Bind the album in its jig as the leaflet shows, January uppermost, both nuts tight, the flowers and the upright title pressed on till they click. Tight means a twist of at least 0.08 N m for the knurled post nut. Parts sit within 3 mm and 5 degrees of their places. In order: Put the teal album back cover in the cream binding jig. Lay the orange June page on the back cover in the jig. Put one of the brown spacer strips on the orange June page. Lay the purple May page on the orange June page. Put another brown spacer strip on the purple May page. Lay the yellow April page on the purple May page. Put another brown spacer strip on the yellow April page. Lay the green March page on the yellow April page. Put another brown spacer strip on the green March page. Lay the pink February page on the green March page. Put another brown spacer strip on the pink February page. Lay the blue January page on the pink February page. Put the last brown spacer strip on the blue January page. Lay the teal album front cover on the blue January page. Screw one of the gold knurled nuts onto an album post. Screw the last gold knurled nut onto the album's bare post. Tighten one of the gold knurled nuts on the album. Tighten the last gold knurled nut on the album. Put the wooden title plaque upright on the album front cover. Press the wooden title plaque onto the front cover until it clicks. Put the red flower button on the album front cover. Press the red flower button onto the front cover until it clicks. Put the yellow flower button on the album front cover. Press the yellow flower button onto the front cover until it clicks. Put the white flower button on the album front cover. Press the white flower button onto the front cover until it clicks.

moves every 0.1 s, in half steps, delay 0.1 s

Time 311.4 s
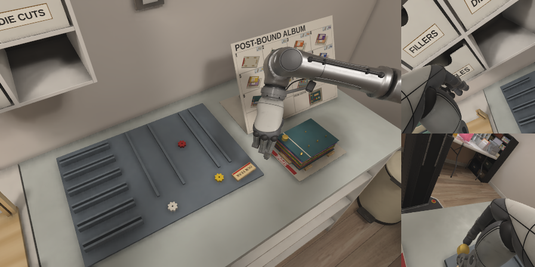C548 R552649370504600493467495406007t516533634i517565636m507548573r489545565e634596365 L419578316500600500566500424103t509510633i525388635m507387635r489387631e421553212

R589502521506470506500
R569500516504476504500
R549500509504482500500
R526500505502490500500
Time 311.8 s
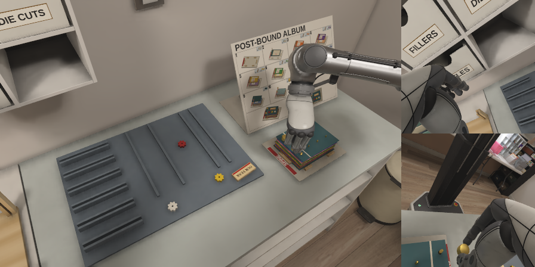C548 R571650375500600499490499401007t516533634i517565636m507548573r489545565e647590363 L419578317500600500566500425103t509510633i525388635m507387635r489387631e421553212

R512498501
hold
R502498498502500498500
hold
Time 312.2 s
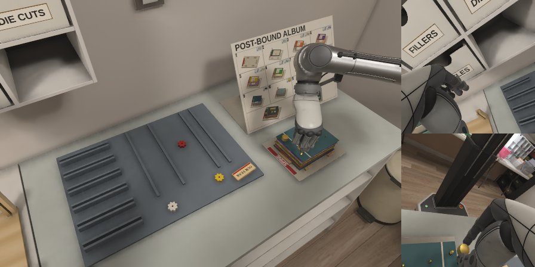C548 R575650376500600500494500400007t516533634i517565636m507548573r489545565e649589363 L419578317500600500566500425103t509510633i525388635m507387635r489387631e421553212

hold
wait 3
R500498496
hold
hold
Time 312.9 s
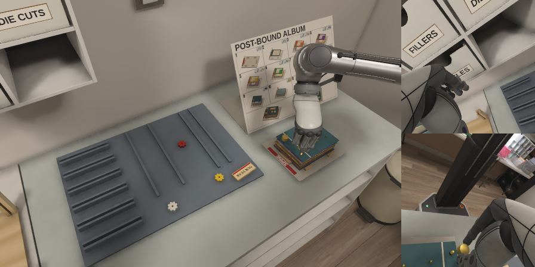C548 R575650376500600500494500400007t516533634i517565636m507548573r489545565e649589363 L419578317500600500566500425103t509510633i525388635m507387635r489387631e421553212

hold
R502500498500500502500
R504502498502500502500
R508506496504500502500
R510508495504500504500
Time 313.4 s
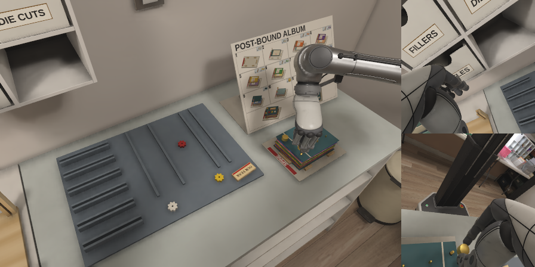C548 R575650376500600501494501400007t516533634i517565636m507548573r489545565e649589363 L419578317500600500566500425103t509510633i525388635m507387635r489387631e421553212

R510510497
R506510498502500502500
R502510498
R502510498502500500500
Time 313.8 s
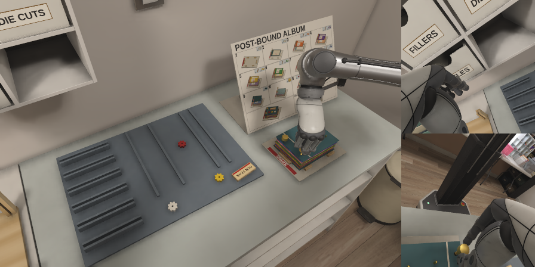C548 R577653376498600503494503400007t516533634i517565636m507548573r489545565e651589361 L419578317500600500566500425103t509510633i525388635m507387635r489387631e421553212

R502510498
R502508496
R502506496
R500504498
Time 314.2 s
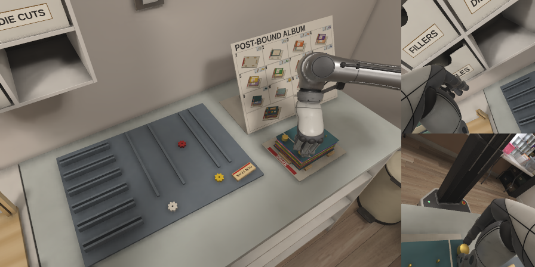C548 R577655376498600504494504400007t516533634i517565636m507548573r489545565e651590361 L419578317500600500566500425103t509510633i525388635m507387635r489387631e421553212

R500504498
hold
hold
hold
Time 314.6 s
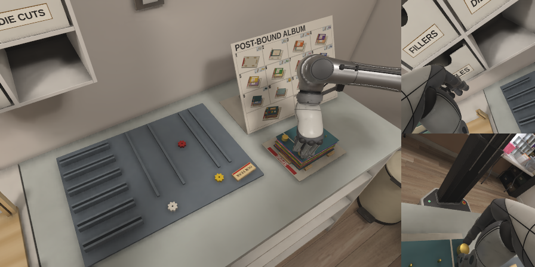C548 R577657376498600504494504400007t516533634i517565636m507548573r489545565e651591360 L419578317500600500566500425103t509510633i525388635m507387635r489387631e421553212

hold
R500498500496542498500t501509498i501492497r500500499
R498500502492586498500t502513497i502488496m500500498r500501498
R500500502494602500500t502513497m500500497r500501497
R502498500498604502500m500500497
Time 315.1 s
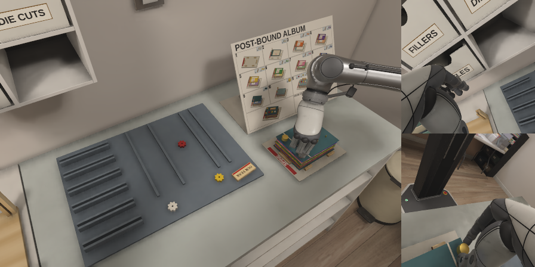C548 R576657376500600501455501411006t516534634i517565635m507548572r489545563e656591357 L419578317500600500566500424103t509510633i525388635m507387635r489387631e421553212

R502498500500604502500t502512497m500500497r500501498
R500500500500604502500i502488496
R500500500500602502500
R500500498502602502500e546538421
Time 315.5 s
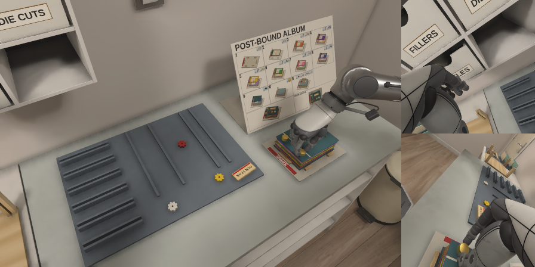C548 R577657376501600499405501468006t516534634i517565635m507548568r489547561e671590346 L419578316500600500566500425103t509510633i525388635m507387635r489387631e421553212

R500498498502604504500e525582402
R500498498502604504500
R500500498502604502500e460636384
R500500498504604500500
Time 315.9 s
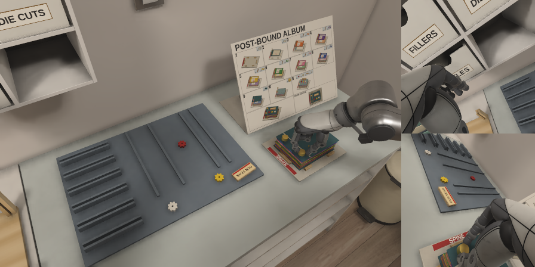C548 R577657377499600498410500543006t516534634i517564635m507548568r489547561e677604327 L419578317500600500566500424103t509510633i525388635m507387635r489387631e421553212

R500500496504604498500
R500498498502604498500
R500498498502604498500
R498500498502598498500t502510497i501491497
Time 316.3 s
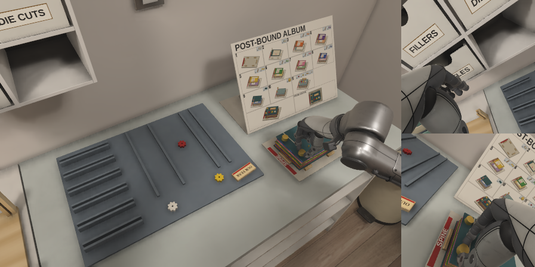C548 R577656377499600499467500594006t516534634i517564635m507548568r489547561e658631306 L419578316500600500566500425103t509510633i525388635m507387635r489387631e421553212

R498500496500564498500t500503499i500497499
R498498496500526498500t500501500i500501500
R500500498500508498500t500499500
R502500498502498498500t500499500i501500500
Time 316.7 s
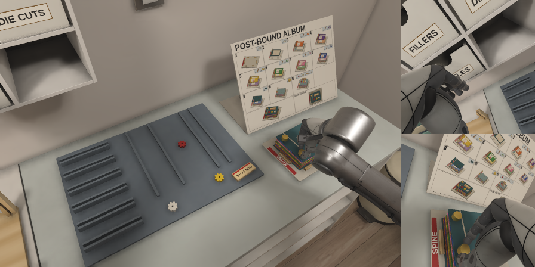C548 R577657376499600499506501600008t516533634i517566636m507548568r489547561e640641300 L418578317500600500566500424103t509510633i525388635m507387635r489387631e421553212

R500502500502458498500t500499500i500500499
R500502500500414500500t500497500i500502500e614444536
R504502500500396500500t499496500i499504500
R504500500500396502500t499496500
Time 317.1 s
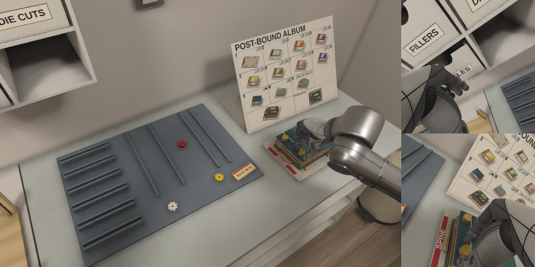C548 R576657376501600500465500594011t515531634i517568635m507548568r489547561e651635303 L418578316500600500566500425103t509510633i525388635m507387635r489387631e421553212

R502498498500394504500t500499500i500503500m500499505r500498504
R500496498498396504500i500502500r500498505
R502496498498396502500m500499505
R502496498498396502500r500499503e527358621
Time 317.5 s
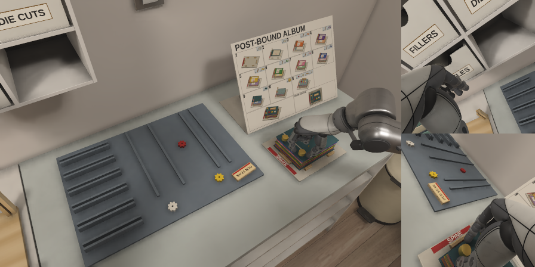C548 R576658376501600500409501541015t515529634i517572635m507547573r489545565e674611321 L419578316500600500566500425103t509510633i525388635m507387635r489387631e421553212

R502496500498398504500m500500502r500499503e490386611
R502496502498398504500m500500502r500499503e461426596
R502496500498396502500m500500502r500500502
R502496498496396500500m500500502
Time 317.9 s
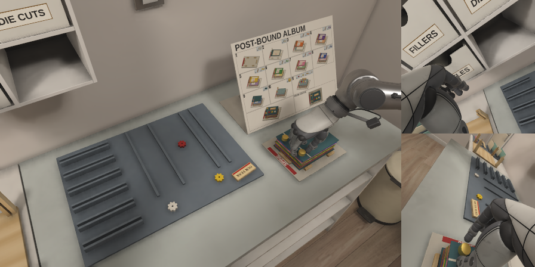C548 R577658376500600501406501465014t515530634i517572635m507546575r489543569e675587344 L419578316500600500566500425103t509510633i525388635m507387635r489387631e421553212

R500496498496396500500m500500502
R498496498498394500500t500501500i499499500m500501504r500500502
R500496498500394500500t501504500i500496500
R500496498500402498500i500495500
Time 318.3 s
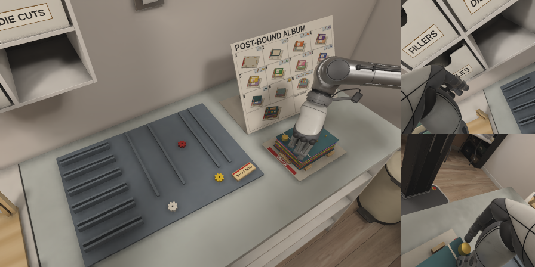C548 R577658376499600501459500409013t515530634i517572635m507547579r489544570e660587357 L419578317500600500566500425103t509510633i525388635m507387635r489387631e421553212

R500494498498440498500t500504500i500495500
R500496498498478498500t501503501i500499500
R502498496500496498500t501503500i500502500
R502498498t500502499i500496499
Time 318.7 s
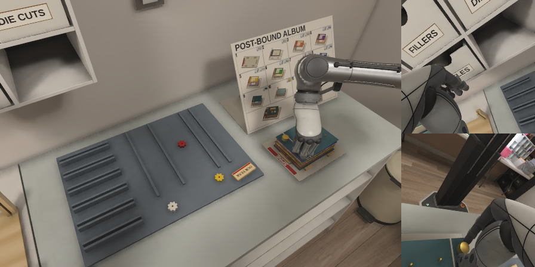C548 R577657376499600500495499400008t516534635i517568636m507547580r489544571e650589363 L419578317500600500566500425103t509510633i525388635m507387635r489387631e421553212

Rt501507498i501491498m500500498r500500499
R500498498500520500500t501510497i502488497m500500496r500500497
R500498498500560500500t501510497
R500498498500590500500t501512497i502489497m500500497r500500497
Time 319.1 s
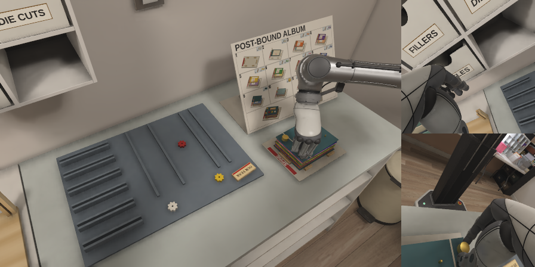C548 R576657376500600500482500402005t516535634i517565635m507548577r489544569e650588362 L418578317500600500566500425103t509510633i525388635m507387635r489387631e421553212

R502498498500600500500t501513496i501489496m500500497r500500497
R502498498500604502500t501513496m500500497r500500497
R502498500500604502500t501513496m500500497r500500497
R502498498500604502500t501512496m500500497r500501497e567496440
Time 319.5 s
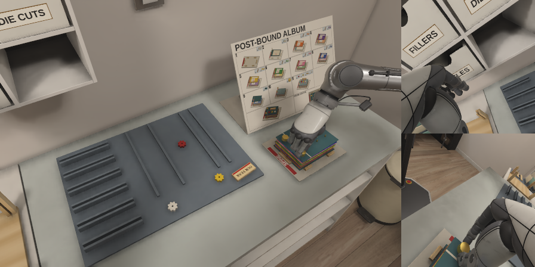C548 R577658376501600500419500441005t516535634i517565635m507548573r489544565e665586353 L419578317500600500566500424103t509510633i525388635m507387635r489387631e421553212

R500498498502604502500t501512496i502489497m500500497r500501497e558518431
R500496496502602502500e543556415
R500496496502602502500t501513497m500500497r500501498
R500498496502604502500t501513497m500501497e488636385
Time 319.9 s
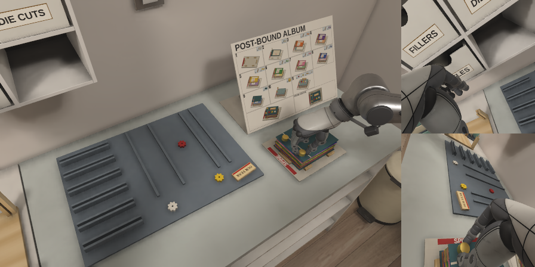C548 R577658377501600499401501514005t516534634i517564635m507548570r489545562e678590338 L419578317500600500566500424103t509510633i525388635m507387635r489387631e421553212

R498496496504604502500
R498496496504604500500
R498496496502604498500
R498498498502604498500
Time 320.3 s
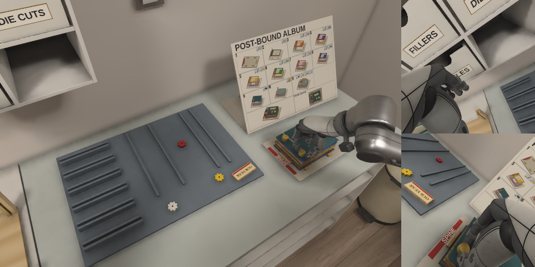C548 R577657377499600499439500579006t516534634i518564635m507549568r489546561e671619315 L419578317500600500566500424103t509510633i525388635m507387635r489387631e421553212

R498498498502604498500
R498496496502586498500t501508498i500495498
R496496496502548498500t500501500i500499500
R496496498500518498500t500499500i500501500
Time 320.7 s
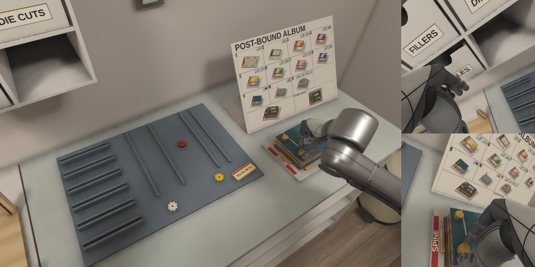C548 R577657376498600500502500600007t516534635i517565635m507549567r489546561e646638302 L418578317500600500566500424103t509510633i525388635m507387635r489387631e421553212

R500498498500508498500
R502498498500484498500t500499500
R500498500500438498500i500501500
R502498500502404500500t499496500i500504500e625426543
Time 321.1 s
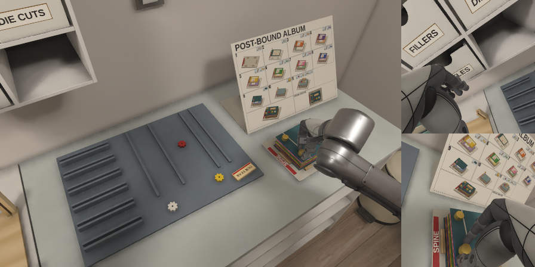C548 R576657376500600500495500600009t515532635i517566635m507549567r489546561e644639303 L418578316500600500566500425103t509510633i525388635m507387635r489387631e421553212

R504498498500394502500i499506500m500499505r500499505
R504498498498394502500m500499504r500499506
R500498498498396504500m500499508r500499506
R500498498498396504500t500501499m500500505r500499505
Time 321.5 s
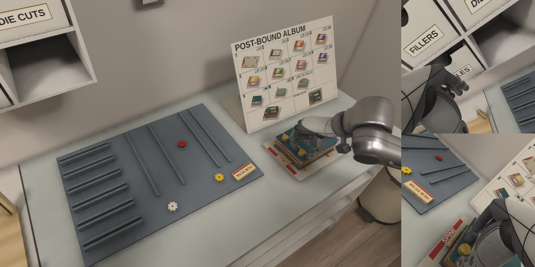C548 R577658376502600500426501567015t515528635i516572635m507548572r489545566e669620315 L419578316500600500566500425103t509510633i525388635m507387635r489387631e421553212

R502498498498396504500m500501504r500499504
R502496500498396504500m500500502e505356620
R504496502498398502500m499500502r500500502e472400602
R504496500498398502500m499500502
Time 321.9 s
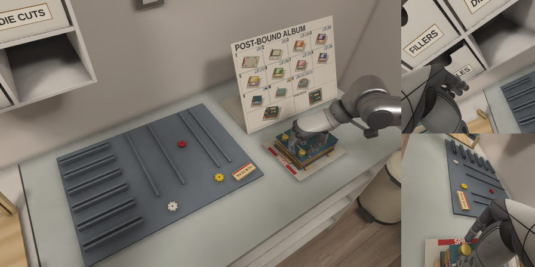C548 R576658376501600501400501495014t515530634i516572635m507547577r489543570e678589339 L419578317500600500566500425103t509510633i525388635m507387635r489387631e421553212

R502494498498396502500t500499501m500500502
R500494498498396502500m500500502
R500496496496394500500m500500502
R500496496498394498500t501503500i500497500
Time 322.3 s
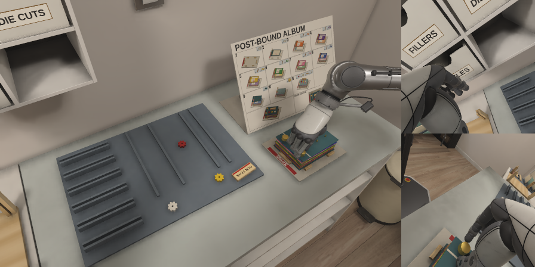C548 R577658376499600501432500426014t515529634i516572635m507547579r489544572e667583354 L419578317500600500566500425103t509510633i525388635m507387635r489387631e421553212

R498496498498396498500t501506500i500495500
R498496498498416498500i500495500
R500496498500456498500t501505500i500495500
R502498496500486498500t500501500
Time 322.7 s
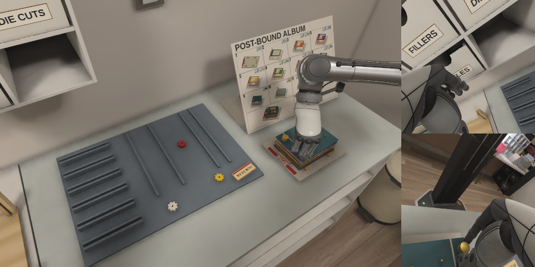C548 R576657376499600500492500400007t516534635i517568636m507547580r489544572e651587363 L418578317500600500566500425103t509510633i525388635m507387635r489387631e421553212

Rt501505498i501495498m500500499r500500499
Rt501510497i502491497m500500497r500500497
R500498498500502500500t502514495i502489496m500500496
R500496498500532500500t501513496r500500497
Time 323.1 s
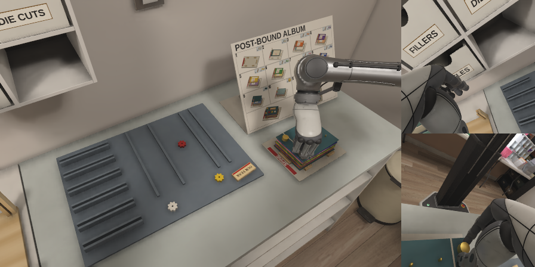C548 R577658376499600500495500400005t516535634i517566635m507547578r489544570e649587364 L419578317500600500566500425103t509510633i525388635m507387635r489387631e421553212

R500496498500572500500t501513496m500500497r500500497
R502496498500596500500t501513497m500500497r500500497
R502496498500602500500t501513497m500500497r500500497
R500496498502604502500t501513496m500500497r500501497
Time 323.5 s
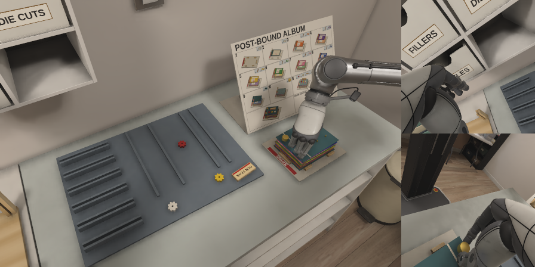C548 R577658376500600499443500418005t516535634i517565635m507548574r489544566e659585359 L419578317500600500566500424103t509510633i525388635m507387635r489387631e421553212

R500496500502604502500
R502498500502604502500t501513496m500500497r500501497
R500498498502602502500e554518435
R498496494500602504500t501512496m500500497r500501498
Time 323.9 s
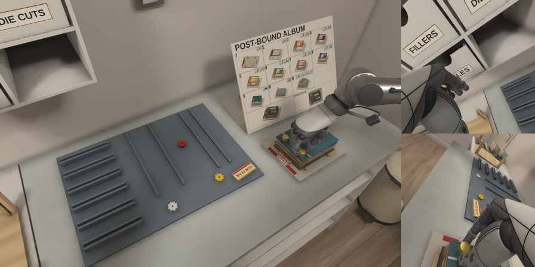C548 R577658377502600500402501482005t516536634i517566635m507548571r489545562e674581348 L419578317500600500566500425103t509510633i525388635m507387635r489387631e421553212

R498496494502602504500e518622391
R498496496504604502500
R498496498504606500500
R498496496502604500500
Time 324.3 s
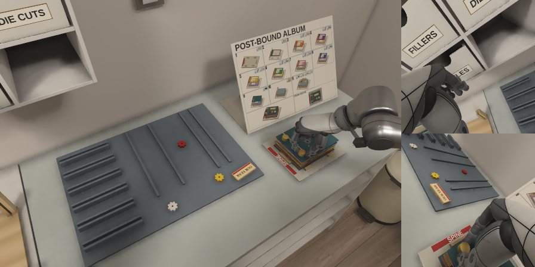C548 R577658377500600499417500556005t516535634i517565635m507548568r489546561e678603327 L419578317500600500566500424103t509510633i525388635m507387635r489387631e421553212

R498496496502604500500
R498496498502604498500t502514496m500501499r499501499
R498496498502602498500t502512497i501492498
R498496496502576498500t501505499i501496499r500501500
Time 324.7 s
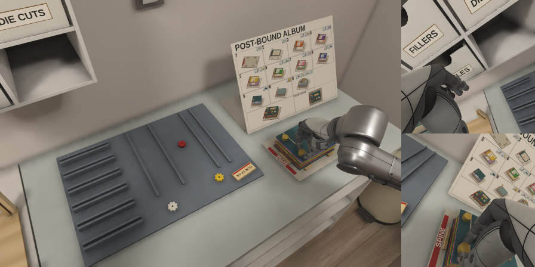C548 R577658377498600499480501598006t516535634i517565635m507548568r489546560e659630308 L419578317500600500566500425103t509510633i525388635m507387635r489387631e421553212

R496496496502536496500t500500499i500501500m500499501r501499501
R498498498500512496500t500499500
R500498500500504498500t500499500
R500496500502472500500i500500499
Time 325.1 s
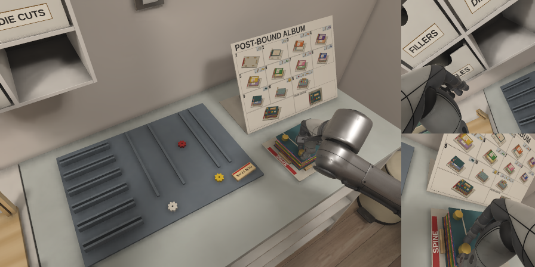C548 R577657376499600499506501600008t516533634i517567635m507548568r490546561e645638305 L418578317500600500566500425103t509510633i525388635m507387635r489387631e421553212

R500498500502424500500t500499500i500502500e598446529
R504498500500400500500t500497499i500503500
R504498498500394502500
R502498498500394504500
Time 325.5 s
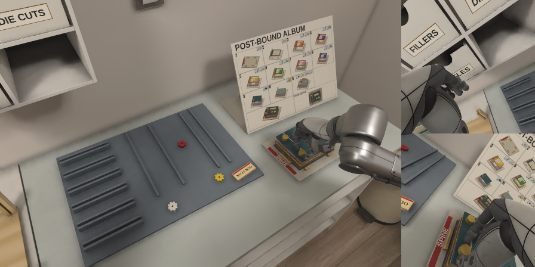C548 R577657376501600500452500588012t515530634i517569635m507548569r490546561e661628310 L419578316500600500566500425103t509510633i525388635m507387635r489387631e421553212

R500496498498396504500t500499500i500501500m500499504r500499503
R500496498498396502500t500500501i499502501m500500506r500499506
R500496498498396502500m500500507r500499506
R504496500498398502500m500500505r500499506e485356619
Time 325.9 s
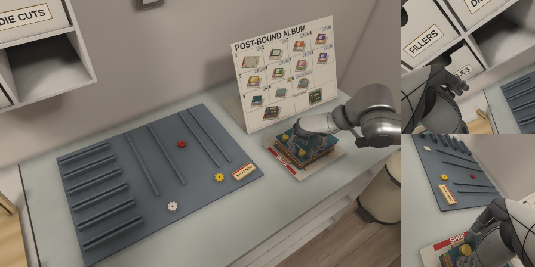C548 R576658376501600501404501527014t515529634i517571635m507547573r490544566e678599331 L419578317500600500566500425103t509510633i525388635m507387635r489387631e421553212

R506496502498400502500m500499504
R504496500496398502500t500499500m500500502e444466571
R500494498496396502500m500501502
R498494496496394502500
